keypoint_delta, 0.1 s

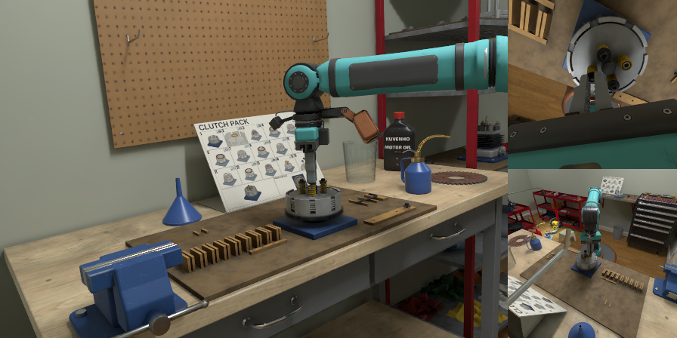R 121 219 990, 1 100 -1, 28 0 96, 8. Camera 361, -1 19 98, 100 8 0

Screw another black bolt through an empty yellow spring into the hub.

R500500500496501486504501515
